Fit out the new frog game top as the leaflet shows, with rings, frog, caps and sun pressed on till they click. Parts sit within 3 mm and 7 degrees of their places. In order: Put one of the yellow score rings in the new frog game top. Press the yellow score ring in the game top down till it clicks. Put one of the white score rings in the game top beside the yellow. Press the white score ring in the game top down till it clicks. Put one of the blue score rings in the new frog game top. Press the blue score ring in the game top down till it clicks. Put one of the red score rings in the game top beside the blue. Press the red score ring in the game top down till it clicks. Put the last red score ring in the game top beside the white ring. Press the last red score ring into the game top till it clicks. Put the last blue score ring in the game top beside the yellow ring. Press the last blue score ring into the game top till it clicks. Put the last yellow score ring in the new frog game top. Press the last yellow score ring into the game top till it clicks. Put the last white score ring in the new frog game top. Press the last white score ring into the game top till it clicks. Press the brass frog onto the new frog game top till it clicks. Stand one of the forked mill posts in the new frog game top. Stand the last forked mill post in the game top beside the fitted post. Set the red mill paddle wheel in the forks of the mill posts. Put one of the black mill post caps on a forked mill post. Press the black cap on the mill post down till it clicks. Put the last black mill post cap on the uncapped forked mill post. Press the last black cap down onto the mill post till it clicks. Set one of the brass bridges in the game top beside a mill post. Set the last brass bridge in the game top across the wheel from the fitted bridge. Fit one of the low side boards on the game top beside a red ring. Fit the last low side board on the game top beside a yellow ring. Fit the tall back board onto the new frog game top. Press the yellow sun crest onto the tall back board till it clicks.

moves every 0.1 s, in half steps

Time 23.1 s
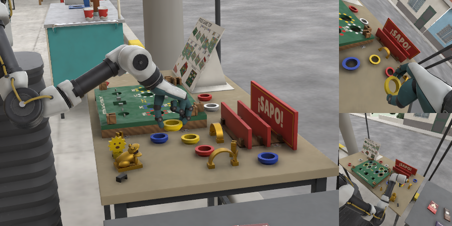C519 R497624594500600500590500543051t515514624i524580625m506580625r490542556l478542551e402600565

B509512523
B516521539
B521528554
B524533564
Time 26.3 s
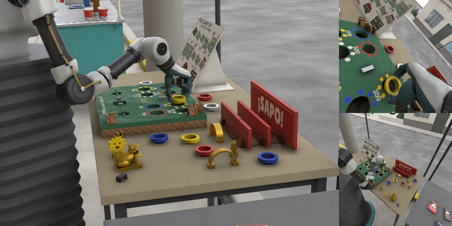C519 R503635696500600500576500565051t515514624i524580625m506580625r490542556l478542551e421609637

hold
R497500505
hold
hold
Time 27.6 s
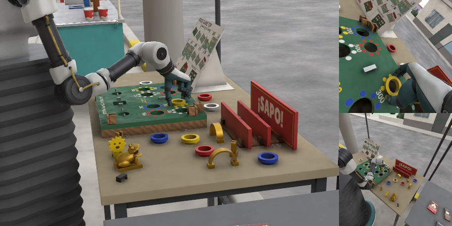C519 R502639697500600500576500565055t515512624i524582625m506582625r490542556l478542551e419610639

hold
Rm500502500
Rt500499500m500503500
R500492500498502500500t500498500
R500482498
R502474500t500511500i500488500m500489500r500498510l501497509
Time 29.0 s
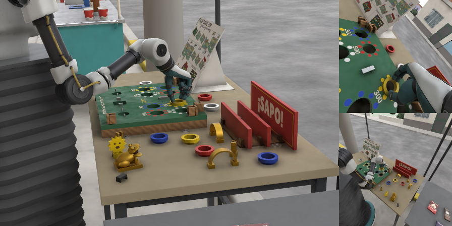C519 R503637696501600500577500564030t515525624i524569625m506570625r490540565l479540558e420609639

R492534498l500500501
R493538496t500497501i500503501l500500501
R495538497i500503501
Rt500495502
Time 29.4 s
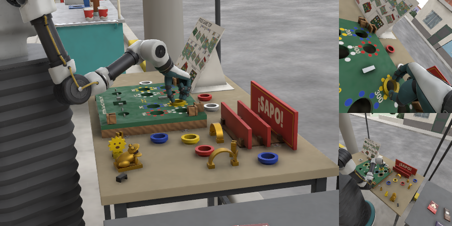C519 R502637696502600500576498564030t515525623i523570625m506571625r490540566l479539560e420609638

Ri501503501
Rt500494502i501504501
R495534497t500487502i501511501m500508501
R494516499t500474501i501524500m500520500
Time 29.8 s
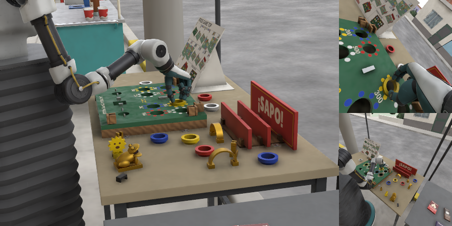C519 R502637696501600500576499564031t515525624i524570625m506572625r490540566l479539560e420609639

R496496499t500470500i500527499m500522500
R502478502t500468499i500523498m500518499
R512456509500502498500t500492499i500501500m500502500
R533462517500508498500t500507500i500493501m500495500
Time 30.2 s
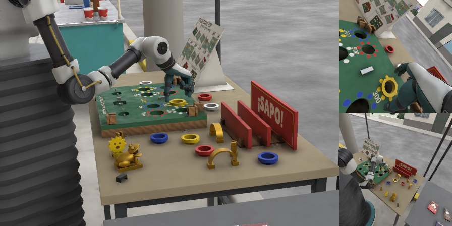C519 R504634697500600499577501564084t515495624i524596624m506594625r490540566l479539560e422609639

R558478526500514500500t500510500i500492501
R584492536500520500500t500507500
R598500541500522500500i500498500
R598506541500524498500
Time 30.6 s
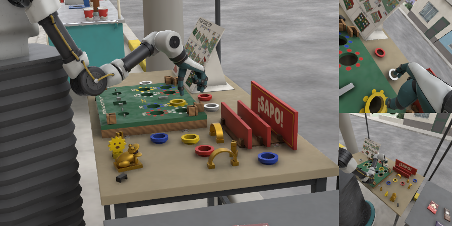C519 R518632702499600499584501555067t515505624i524588625m506588625r490540566l479539560e432605651

R592506540500524498500
R571506531500518498500
R551506521500512498500
R524512511
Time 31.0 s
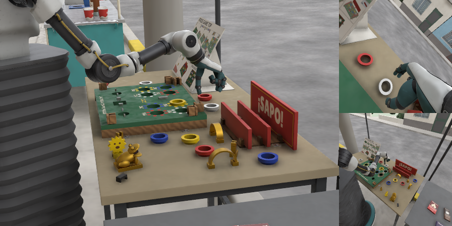C519 R533634709499600500590501544067t515506624i524587625m506588625r490540566l479539560e442598662

R507514504500504498500
R498512502
R498506500
hold
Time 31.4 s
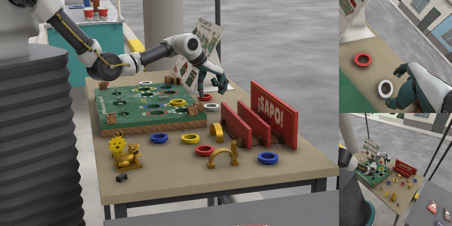C519 R535637709500600500591500542067t515506624i524587625m506588625r490540566l479539560e442597663

R498498500
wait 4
R496496499
hold
hold
hold
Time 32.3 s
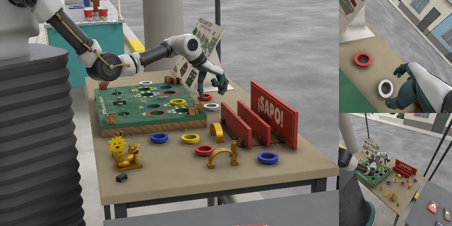C519 R535637709500600500591500542067t515506624i524587625m506588625r490540566l479539560e442597663

R496522501
R496548501t500502500i500499500
R496560501500498500500t500507500i500497500m500497500r500500499l500500499
R498548500t500506500i500495500m500495500r499500500l500499500
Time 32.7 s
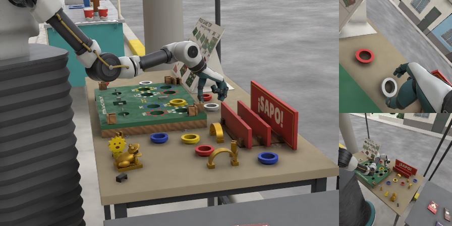C519 R534645709499600500590501543064t515508624i524586625m506587625r490540566l479539560e441598664

R498530500t500506500i500495500m500495500r499500500l500499500
R498512502t500505500i500495500m500495500r500500501l500500501
Ri500495500m500495500r501500500l500501500
Rt500499500i500499500m500495500
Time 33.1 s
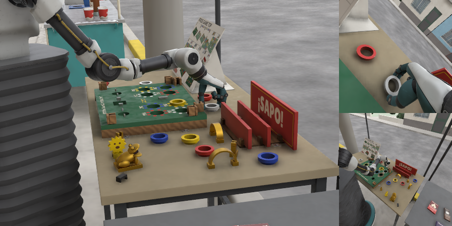C519 R534649709500600500590500543053t515513624i524581625m506580625r490540566l478539560e441598664

Rt500500501m501500500
Rt500507500i499497500m500499500r500500499l501500499
Rt501514499i499494500m500497499r500500497l501500497
R496496499t501516498i499493500m499494499
Rt501514498i500492499r500500497l500500497
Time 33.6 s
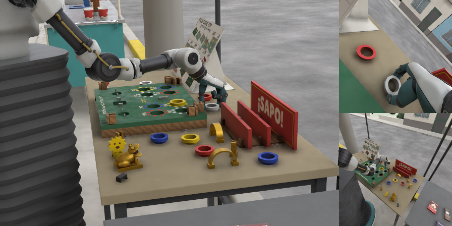C519 R534649709500600500590500543051t515515625i524581626m506580625r491540564l479539557e441598664

Rt501515498i500490499m500492499r500500497l500500498
R498482500l500500498
R498458500i499491499r499500497l501501498
R491426492l500501498
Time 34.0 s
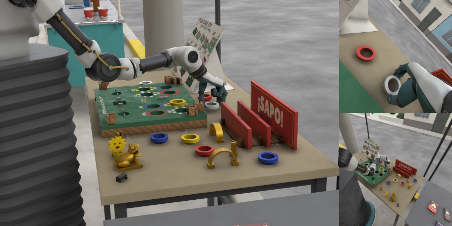C519 R534646709500600500590500543050t515515625i524580626m506579625r490540561l479540555e441598663

R480400479r500500497l500501498
R464396460
R447406442r500501498l500501498
R434426425
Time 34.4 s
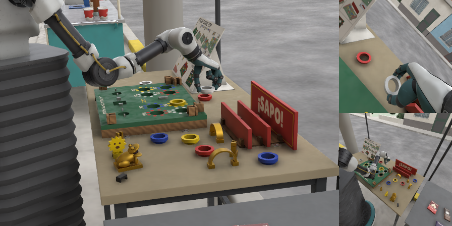C519 R529628702501600500590499543050t515515625i524580625m506579625r490540558l479541552e439601655

R425444417
R420466412r500501499
R419486409500500500500
R427516419
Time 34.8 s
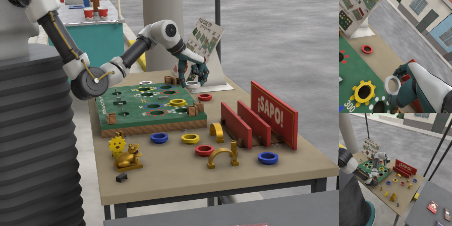C519 R514621685501600500590499543050t515515625i524580625m506579625r490541557l478542551e432604631

R441550439r499502499l500500499
R463570464
R482564486
R494546499
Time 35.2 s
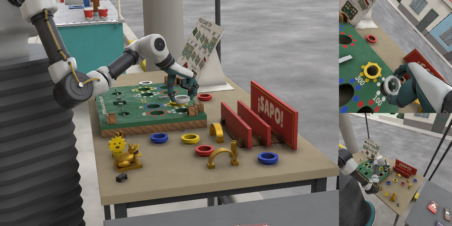C519 R506632676501600500590499543050t515515625i524580625m506579625r490543556l478542551e423604617

R500524502
hold
hold
hold
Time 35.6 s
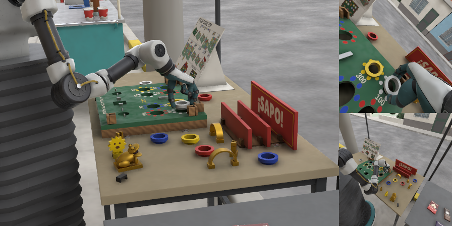C519 R506635676501600500590499543050t515515625i524580625m506579625r490543556l478542551e422604618

hold
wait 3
R499498504
hold
hold
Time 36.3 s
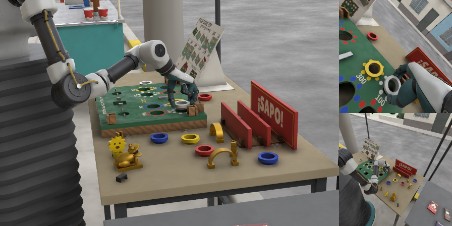C519 R506635677501600500590499543050t515515625i524580625m506579625r490543556l478542551e422605618

hold
R500504500
R500510500498500502500
R500516500
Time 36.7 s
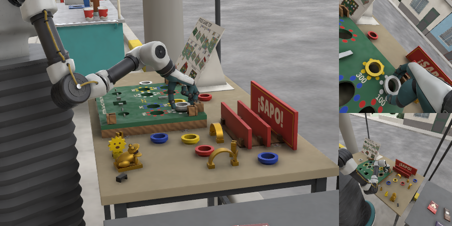C519 R506637677500600500590500543050t515515625i524580625m506579625r490543556l478542551e422605618

R500516500t501511499i499494500m500495499
R498512500t500504500i500498500m500498500
R498506502t500499500i500501500m500501500
Rt500497500i500503500m500503500
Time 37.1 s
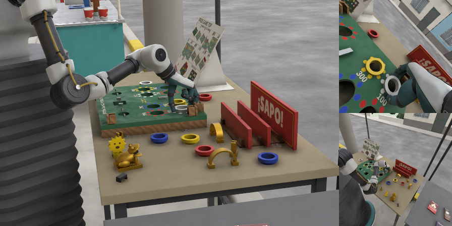C519 R506639676500600499590500543053t515513625i524581626m506580625r490543556l478542551e421605619

Rt500497500i500504500m500504500
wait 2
Rm500502500
R500492502i500501500
R499482504502500500500
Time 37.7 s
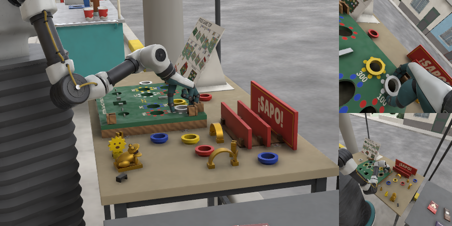C519 R506639676500600499590500543059t515510625i524584626m506584625r490543556l478542551e421605619

R499476504t500512500i500489500m500488500r500497510l501497509
R499480504t500511500m500488500
R500488502t500510500i500489500m500493500
Rt500504499i499498499m500497499
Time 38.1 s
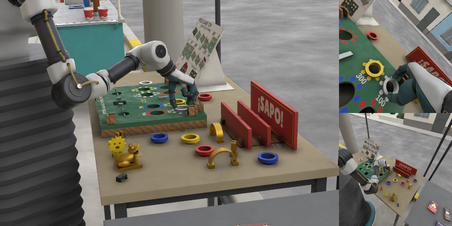C519 R506636677500600500590500543038t515520625i524574626m506574625r490540565l479538559e422605618

Ri500498500m500498500
Rt500503499i500496499m500496499l500501500
R498504502t500499500i500501500m500501500
R496516501t500505500i500498500m500498500
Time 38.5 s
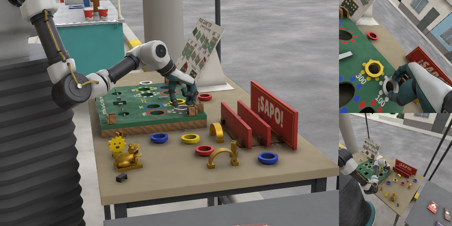C519 R506636677500600500590500543033t515523624i524571625m506571625r490540566l478539559e422605618

R494526501t500499500i500501500m500500501
R492534498
R492540498t501505500i500498500m500498500r500500499l501500499
Rt501510499i500495500m500496499r500500497l501500497
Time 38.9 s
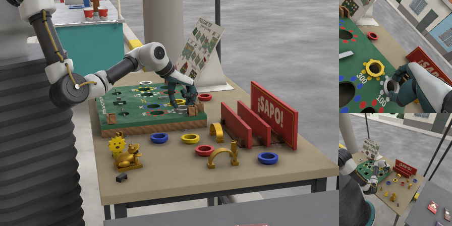C519 R506637677502600501590498543033t514524623i524571625m506572625r490540565l478539559e421605619

Rt502512498i499494499m500493498
R496538497r500500497l501500497
Rt502508499i500495499m500499500r500500497
R496534497t502506500i500496500m500502501l500500498
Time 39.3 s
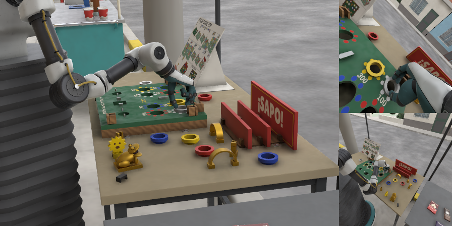C519 R506637677501600501590499543029t514525623i523571625m506566624r490540561l479539555e422605619

R496516497t502501500i500501500m500507501r500501500l501500500
R498494498t501490502i500510501m500514502r500500502l500500502
R500462500t501482501i500515500m500518501l500500504
R502432502t501481500i500516500m500515500r500500502
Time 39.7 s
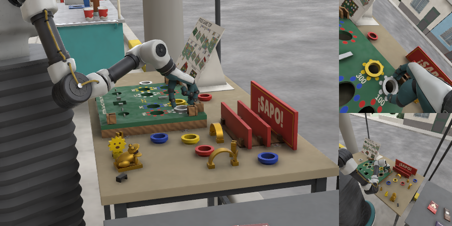C519 R506633677499600500590500543055t515513625i524583626m506583626r490540563l479539558e423604617

R499426504t500490500i500508500r500500502
R497446504r500500502l500500501
R497468504r500500502
R500482502
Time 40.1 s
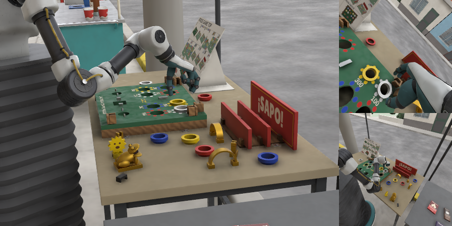C519 R506624677500600500590500543067t514506625i524588626m506588625r490540565l478539559e427602616

hold
hold
hold
hold
B498496500
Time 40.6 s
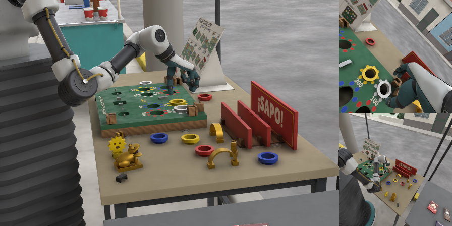C519 R506624677500600500590500543067t514506625i524588626m506588625r490540566l478539559e428601615

B494490501
B490482501
B486476501
B483470501
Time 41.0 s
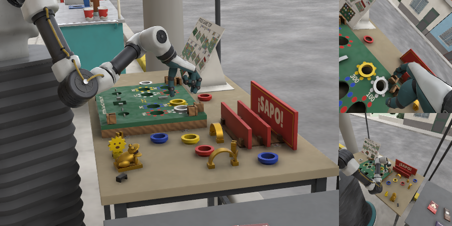C519 R508624670500600500590500543067t514506625i524588626m506588625r490540566l478539559e429601607

B481467502
B481465502
B481466502
B482467502
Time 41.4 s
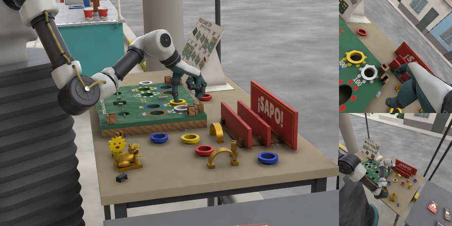C519 R511624654500600500590500544067t514506625i524588626m506588625r490540566l478539559e433601592

B483471502
B486476502
B490482501
B494489500
